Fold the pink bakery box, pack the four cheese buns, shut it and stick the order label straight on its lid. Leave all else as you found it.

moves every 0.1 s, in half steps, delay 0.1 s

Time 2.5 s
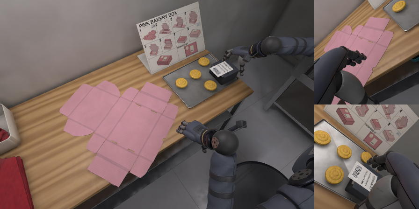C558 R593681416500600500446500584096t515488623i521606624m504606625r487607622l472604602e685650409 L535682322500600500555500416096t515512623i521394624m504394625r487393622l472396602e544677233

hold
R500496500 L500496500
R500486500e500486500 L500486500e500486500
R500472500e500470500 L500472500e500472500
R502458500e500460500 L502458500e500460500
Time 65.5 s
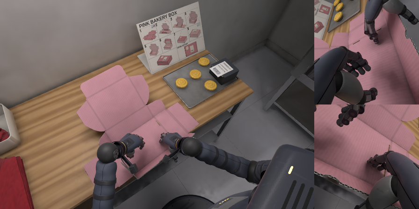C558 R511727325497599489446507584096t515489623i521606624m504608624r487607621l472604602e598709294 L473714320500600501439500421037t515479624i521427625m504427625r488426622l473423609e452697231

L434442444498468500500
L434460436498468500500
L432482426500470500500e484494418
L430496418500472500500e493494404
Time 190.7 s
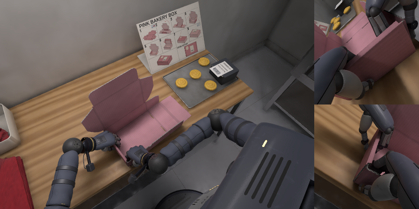C558 R469725310479597492437493577004t515541625i521560625m504560625r487559622l472558609e562682341 L447726329514599509417517447003t516460623i521441624m504442625r488442620l472443610e422673237

R500500498t501515493i500492497m500494498r501498499
Rt503523488i500486495m500491497r501496499
Rt503525487i499486494m500491496r500496498l500498499
Rt503523488 Lt501484494i500511496m500508497l501501499
Ri499487495 Lt500495498i500504499m500503499r500501500l500501500
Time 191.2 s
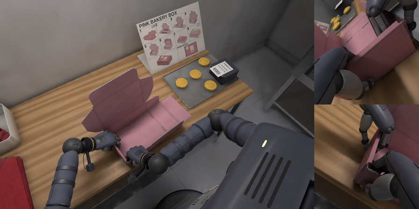C558 R469725310479597492437493577000t515545623i520557624m504558625r487558621l472557609e562682341 L447726329514599509417517447004t516460623i521441624m504442625r488442620l473443609e422673237

Lt500501500i500499500m500499500r500499500l500499500
Lt500502500i500498500m500498500r500498500l500497500
Lt500503500i500497500m500497500r500496500
Lt500504500i500496500m500496500r500495500l500495500
Lt499511501i500491500m500491500r500492501l500489500
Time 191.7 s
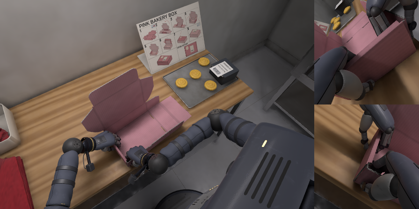C558 R469725310479597492437493577000t515545623i521557624m504558625r487558621l472557609e562682341 L447727329514599509417517447010t516463623i521437625m504439625r488439620l473440610e422673237

Li500491500
Lt499508501i500495501m500495500r499495501
Lt500504501i500501501l500497500
hold
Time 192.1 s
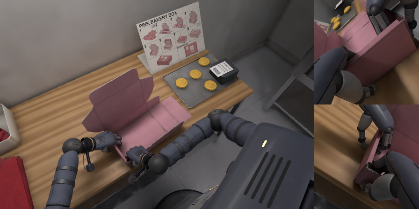C558 R469725310479597492437493577000t515545623i521557624m504558625r487558621l472557609e562682341 L447727329514599509417517447028t515473624i521429625m504431625r488432621l473430610e422673237

hold
hold
L502498500
L502496502
L502488502
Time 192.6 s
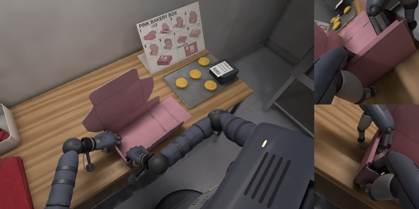C558 R469725310479597492437493577000t515545623i521557624m504557625r487558621l472557609e562682341 L447727329514599509417517447028t515475625i521431626m504431625r487431621l473429610e422673237

L502476500
L500458498
L500442500
L500434500
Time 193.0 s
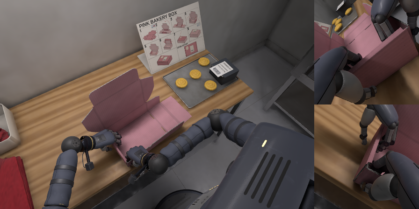C558 R469725310479597492437493577000t515545623i521557624m504557625r487558621l472557609e562682341 L447721329514599509417517447028t515475625i521431626m504431625r487431621l473429610e421671237

L498434498
L492442494e484472494
L488456492
L492476494
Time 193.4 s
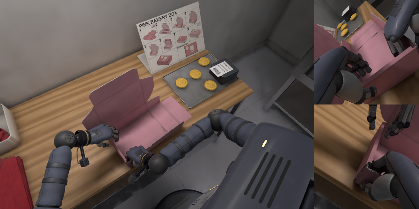C558 R469725310479597492437493577000t515545623i521557624m504557625r487558621l472557609e562682341 L446707329514599510417517447028t515475625i521431626m504431625r487431621l473429610e417665235

L498492498
Rt502522489i499487495m501491496l501499500
hold
L498500498t500495500i500505500m500504500r500504500l500504500
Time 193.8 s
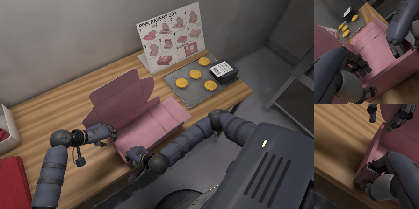C558 R469725310479597492437493577000t515545623i521557624m504557625r487558621l473557609e562682341 L445705328514599509417517447028t515475625i521431626m504431625r487431621l473429610e417664235

R502500496 L490500484500500498500t500494500i500506500m500505500
R504500490500502500500 L477500467498500496500t500494500i500506500m500505500r500505500l500505499
R507498482500504500500 L457504449494498492500t500495500i500506500m500505500r500505500l500506499
R509498476500506498500 L442512438492496488500t500495500i500506500m500505500r500505500l500506500
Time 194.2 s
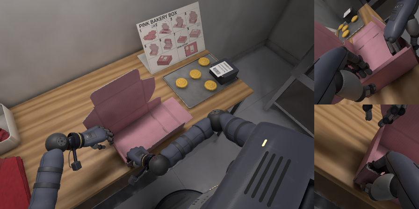C558 R470725308479597492438493578000t515545623i521557624m504557625r487557621l473557609e561683340 L440705322517598508418518446016t515468625i521438626m504437625r487437621l473435609e416664230

R509500470500506498500 L431520448490494486500t500495500i500506500m500505500r500505500
R509502468500506500500e486510484 L429528470487494482500t500495500i500507500m500505500r500505500l500504500
R511500468500508500500e486510484 L436530504485492480500t500495500i500507500m500505500r500505500l500505500
R511500470500508500500e487512482 L447530534485490478500t500495500i500506499m500505500r500505500l500505500
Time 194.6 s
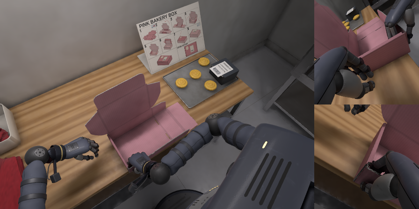C558 R472725301479597494442493581000t515545623i521557624m504557625r487557621l473556609e559686337 L426710315530595501424524440003t515462625i521446626m504443625r487443621l473441609e416665229

R509500472500506500500 L462526557485490480500t500495500i500504499m500505500r500505500l500505500
R509500478500504498500 L480520567484490484500t500496500m500505500r500505500l500505500
R506500486 L504514568490494492500t500492497i500505498m500501499
R502500492498502500500 L524510563t502481493i499511496m500503498
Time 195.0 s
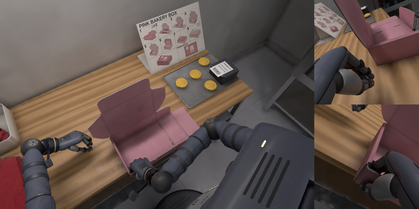C558 R474725297479598494445493583000t515545623i521557625m504557625r487557621l473556609e557688334 L422715327542590494431528433000t515459625i521448626m504448625r487449622l473447609e422665251

L544508555t502479491i499512495m500503497
L559508548t502489496i499507497m500502499e513504524
L563506540t501499500i499504499m500499501
L561504532500500500500t501500499i499503499m500499501
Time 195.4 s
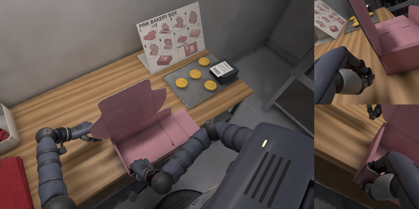C558 R474725296478597494445493583000t515545623i521557625m504557625r487557621l473556609e557688333 L433716338542591494431527433000t514455624i522448626m504448625r487449622l473447609e425666258

Rt502521489i500486494r500498500l499499500 L551502522
R502500500 L538500513
L522500505
L512500498
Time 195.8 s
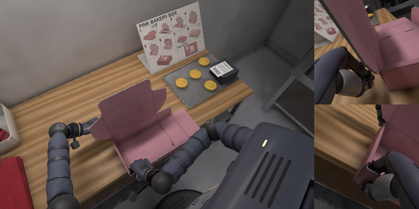C558 R474725296479597494445493583000t516544623i522557624m504557624r487557621l472556609e557688333 L441717341542591493431527433000t514460624i521451625m504447625r487449622l473447609e427669258

Lt501495499i500499500
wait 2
Rt502522490r500497499l500498500
Lt501496498
L506498498
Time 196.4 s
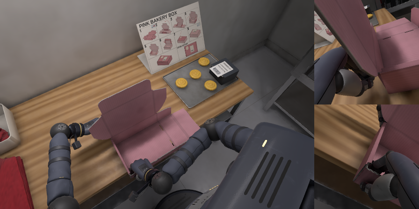C558 R474725296479597494445493583000t516544623i522556624m504556624r487556621l472555609e557688333 L442717341542591493431527433000t513459624i521451625m504447625r487449622l473447609e427669257

L514498494
R500500500498500498500 L516498490
R500500500496500498500 L512500488
R500498500494500496500 L508500488
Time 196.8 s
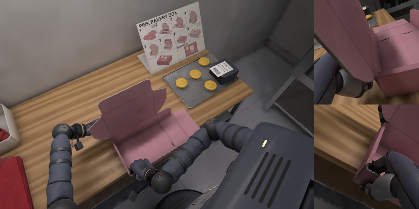C558 R474725296479598493445495583000t516544623i522556624m504556624r487556621l472555609e557688333 L444716340542591493431527433000t513460624i521451625m504447625r487449622l473447609e426670255

R500500502494500496500 L508500488
R498498504494502496500t501523489i498488495l501500500 L508500488
R498498506494502496500 L508502488i501498500
R498498506496502498500 L510504486t501496499
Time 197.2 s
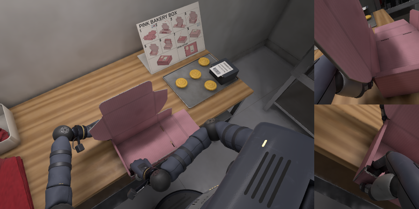C558 R474725296483598487445501584000t515543624i521555624m504556624r487555621l473555609e557688333 L446716338542591494431527433000t513460624i521451625m504447625r487449622l473447609e425671251

R500500504496500498500 L506502490
R498498506 L506502492
R498498508
R498498508500502500500t502525488i500490496 L504504494
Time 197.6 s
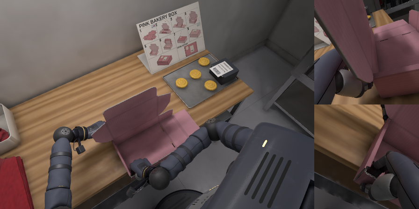C558 R474725295484598485445504583000t515542624i520555624m504555624r487555621l473555609e558688333 L446716337542591494431527433000t513459624i521451625m504447625r487449622l473447609e425671250

hold
hold
R498498508496502496500
R496498510492500494500
R496498510490500494500
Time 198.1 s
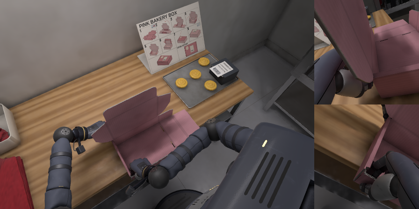C558 R474725295486597482445507583000t515542624i521555624m504555624r487555621l473555609e558688333 L446716337542591494432527432000t513459624i521451625m504447625r487449622l473447609e425671250

R496498510488502494500
R496498510488502494500
R496498510490500494500e498492508
R498498508494500496500
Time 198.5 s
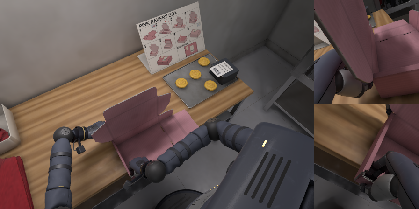C558 R474725296491596473445518582000t515541624i521554624m504555624r487555621l473555609e558687334 L446716337542591494431527432000t513459624i521451625m504447625r487449622l473447609e425671250

R498498508498502498500
hold
hold
R498498508494502496500 L504502494t501497499
R496498510490502494500 L506502492
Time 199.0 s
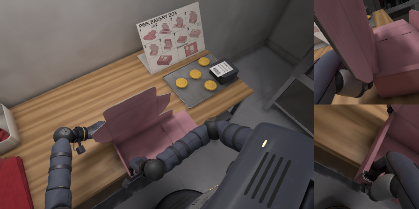C558 R474725296492596472446519582000t515541624i521554624m504555624r487555621l473555609e558687334 L446716337542591494431527432000t513459624i521451625m504447625r487449622l473447609e425671250

R496500510488500492500 L506502490
R496498508488500492500t502527487i499491496m500494497 L506502490
R496498508488502492500
R496498510488502494500 L506504492
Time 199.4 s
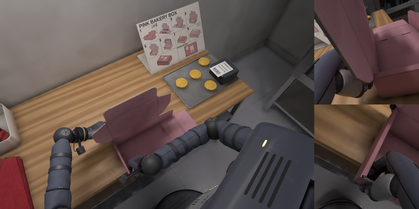C558 R474725296498593464447530580000t515541624i520554624m504555624r487555621l473555609e557687334 L447716336542591494432527432000t513460624i521451625m504447625r487449622l473447609e424671249

R498498510t503526487
hold
hold
hold
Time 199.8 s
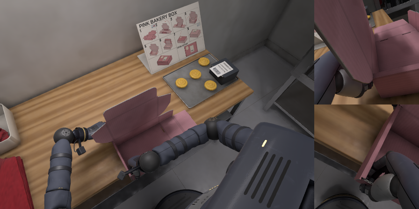C558 R474725295499592460448533578000t515541624i520554624m504555624r487555621l473555609e557687334 L447716336542591494432527432000t513460624i521451625m504447625r487449622l473447609e424671249

L496502506
L487502520
R498500508498500498500 L477500525
L467500523
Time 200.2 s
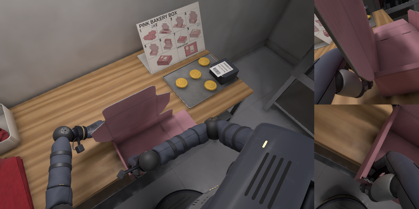C558 R474724297499592461448533579000t515542623i520555624m504556624r487555621l473555609e557687334 L445716338542590494431527433000t513460624i522451625m504447625r487449622l473447609e425671252

R500500498502500500500 L450498503
R502500496506500504500 L435494478
R502500496508500504500 L427492460e480478485
R502500496510500506500 L430490446
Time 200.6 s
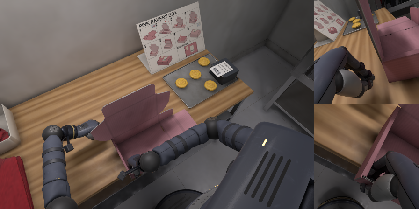C558 R474725297497593464447530580000t515542623i520555624m504556624r487555621l473555609e557687334 L433716337542590493431527433000t513460624i522451625m504447625r487449622l473447609e426668256

R502498498510500506500 L448490430502500504500
R502500498510500506500 L472486419502500510500t501496499
R502500498512500506500 L503482414502500516500
R502500496510500506500 L524478419503500522500
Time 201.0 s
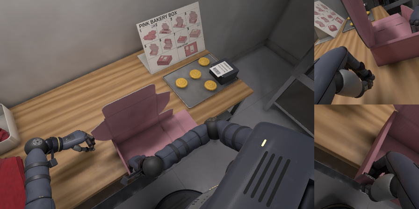C558 R474725297492596472446519582000t515543623i520556624m504556624r487555621l473555609e558687334 L424713319535593495430523433000t513459624i522451625m504447625r487449622l473447609e418665237

R502498498510502506500e498496502 L550474425503502526500e475470385
R502500498508502504500 L570470434503502528500
R500500500506500504500 L587470457505502528500
R502500500506500502500 L596472487505502528500
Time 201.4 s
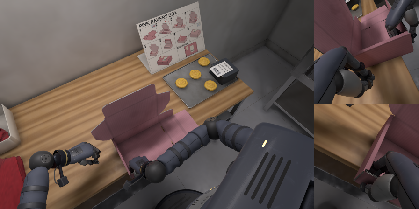C558 R474725296489597478446513583000t515543623i520556624m504556624r487556621l473555609e557687334 L435708306517598497426511434000t513459624i522451625m504447625r487449621l473447609e414660219

R502500500504500502500 L591480519503500524500
R500500500 L581490540503500520500
L561498544504500512500
Rt502523489 L543504535
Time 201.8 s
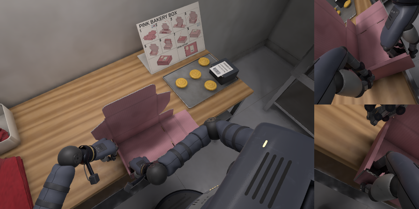C558 R474725296487597480445510583000t515543623i520556624m504556624r487556621l473555609e557687334 L454705312499600500425500434000t513459624i522451625m504447625r487449621l473447609e414660222

L523506521
hold
hold
L500500500
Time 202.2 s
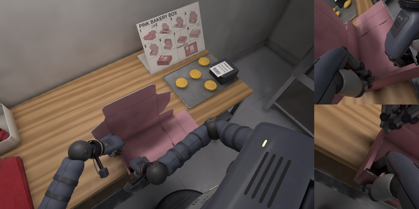C558 R474725296487597480445510583000t515543623i520556624m504556624r487556621l473555609e557687334 L456705315499600501425500434000t513459624i522451625m504447625r487449621l473447609e415662226

hold
L502502502
L504506502
L504510504
L502512504
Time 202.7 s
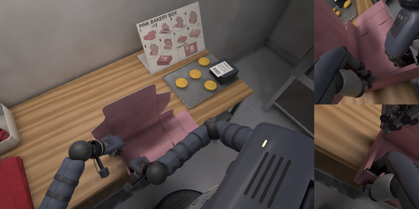C558 R474725296487597480445510583000t515543623i520556624m504556624r487556621l473555609e557687334 L457707316500600500425500434000t513459624i522451625m504447625r487449621l473447609e415663226

L502514502
L502516500
L502518500
L502522498
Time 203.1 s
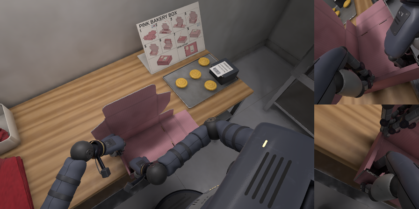C558 R474725296487597480445510583000t515543623i520556624m504556624r487556621l473555609e557687334 L458708316500600502425501434000t513459624i522451625m504450623r487449621l473447609e416664226

L500524498i500501500r500504500l500504500
L500524496t501493498i500502499m500497503
Lt502492498m500497503
Li499503499
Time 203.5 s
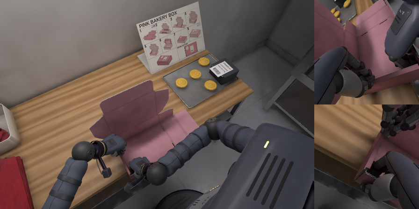C558 R474725296487597480445510583000t515543623i520556624m504556624r487556621l473555609e557687334 L458709317499600502425501434000t513460624i522452625m504452621r487453622l473451609e416664227

Lt502491498
Lt502490497i499504498
Lt502489497i499505498m500498503
Lt503488496i499506497
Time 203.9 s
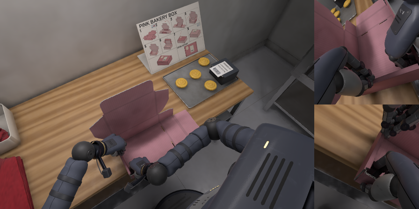C558 R474725296487597480445510583000t515543623i520556624m504556624r487556621l473555609e557687334 L458709317499600502425501434000t513459624i522451625m504451622r487453621l473451609e416664227

L498524496
L498528496t503486495i498507497m500499502
L498534496
L498538496t503484494i498508497
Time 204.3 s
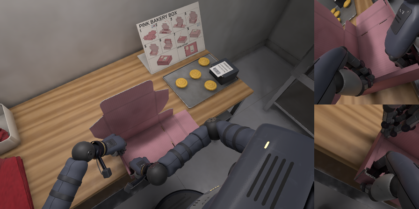C558 R474725296487597480445510583000t515543623i520556624m504556624r487556621l473555609e557687334 L458709317499600503425501434000t513459624i521451625m505451621r487453621l473451609e416664227

L498540496t504483494i499509497m500499502
Lt504482493i499510496m500500502
Rt501523489i501488495m501492496l500499500 Lt504481493
hold
Lt504479492i500511496
L498534496
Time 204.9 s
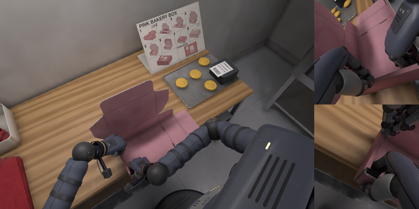C558 R474725296487597480445510583000t515543623i521556624m504556624r487556621l473554609e558687334 L458709317499600503425501434000t513459624i520451625m505452621r487453621l473451609e416664227

L498520496t505478491i500512495
L498504496
Rt500521490i499490496m500493497l499501500 L498490496t504483494i498507497m500499502
Rt500523489 L500484496t503488496i497501499r500496500l500497500
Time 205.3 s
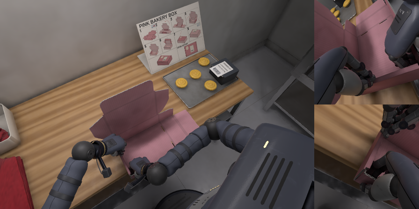C558 R474725296488597480446511583000t515543623i522556624m504556624r487555621l473554609e557687334 L458709316499600501425500434000t513456624i524455624m504450623r487453621l473451609e416664227

Rt500524489i498489496 L502486498l500496500
hold
Rm501492496l500499500 Lt504488496
Lt504487495i499504498
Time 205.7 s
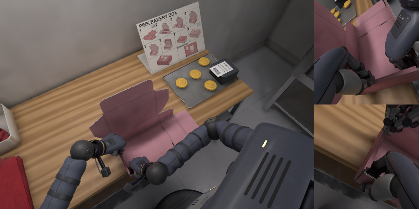C558 R474724296487597480445510583000t514543623i520556624m504556624r487556621l472555609e557687334 L458706316500600501425500434000t512457624i521453624m504449624r487450621l473448609e415663227

hold
Lt504486495m500502499
Lt504490497i499502499m500502500
Lt503496499i500499501m500500501
Lt503499499i501497501m500499501
hold
Lt502498499
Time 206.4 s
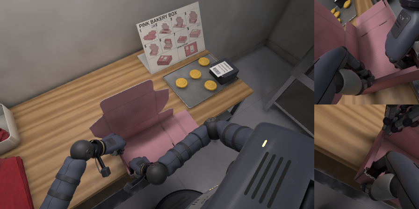C558 R474725296487597480445510583000t514543623i520556624m504556624r487556621l473554609e557687334 L458706316500600501425500434000t512458624i521452625m504448625r487449622l473447609e415663227

Lt502497499
L500500500500502500500i501495501r500499500l499499500
L498500502500508498500t502503500i501493501m500496500r500495500l499495500
L498500502502512498500t502511500i501490501m500493500r500493500l500493500e498494506
L498500502502514498500t502516501i501483501m500487501r500489500l500488500
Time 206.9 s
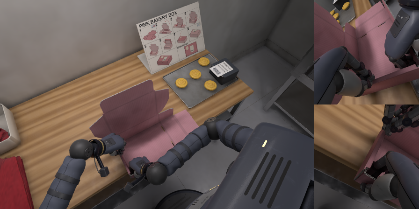C558 R474725296487597480445510583000t514543623i520556624m504556624r487556621l473554609e557687334 L458706316501600501422501438000t513461624i522448626m504444625r487445621l472443609e415663227

L498500500502514498500i500485500m500490500
L498500500502514496500r500491500l500493500
L498500502502514496500t500502500l500495500
L500500502502514496500l500497500
